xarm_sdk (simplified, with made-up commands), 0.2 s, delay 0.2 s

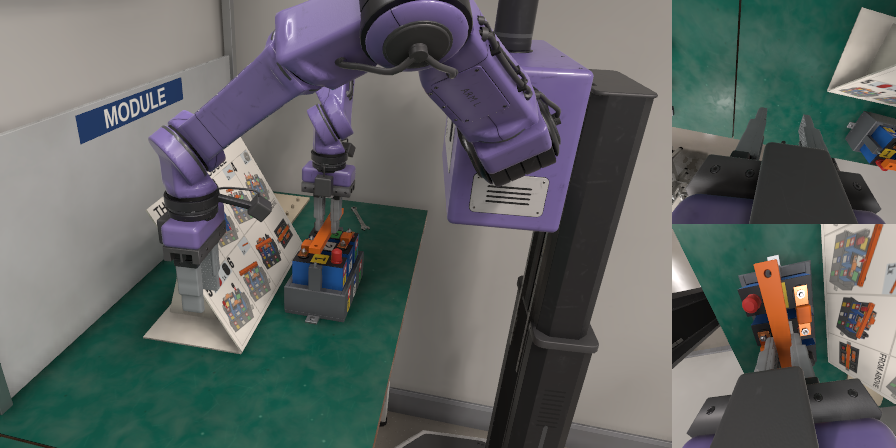R 345 -15 962, 0 0 -100, 100 -9 0, 21. L 467 337 1013, 0 0 -100, -3 -100 0, 46. Base. Camera 195 943 1435, 12 -89 -44, -99 -15 3
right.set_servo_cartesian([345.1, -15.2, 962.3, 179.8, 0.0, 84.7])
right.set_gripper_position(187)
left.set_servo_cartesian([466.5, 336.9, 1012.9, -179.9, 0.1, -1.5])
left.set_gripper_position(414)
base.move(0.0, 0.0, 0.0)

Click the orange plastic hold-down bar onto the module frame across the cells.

right.set_servo_cartesian([345.2, -15.0, 952.0, 180.0, -0.2, 84.7])
right.set_gripper_position(0)
left.set_servo_cartesian([466.7, 336.7, 1012.9, -179.9, 0.2, -1.5])
base.move(0.1, 0.0, 0.0)
